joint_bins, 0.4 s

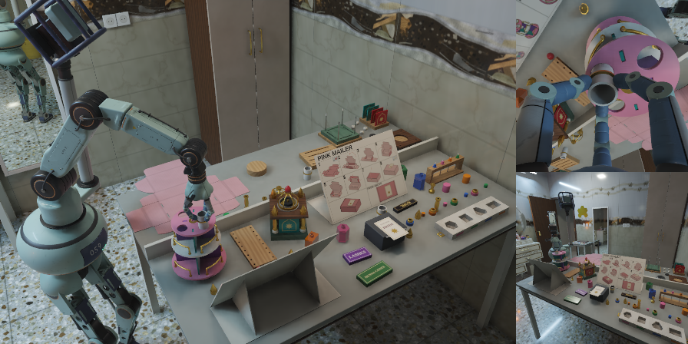R joints -9 27 86 -2 61 -146, 536 78 271, 1 -1 -100, -91 41 -1, 30, tips 0 -22 146, 21 11 146, -19 11 146. Torso joints 308. Base. Camera 1193 -986 1271, -32 77 -56, 93 36 -4

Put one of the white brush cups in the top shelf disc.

128 130 130 128 124 128 28 128 128 128 128 128 128 128 128 128 128 128 128 128
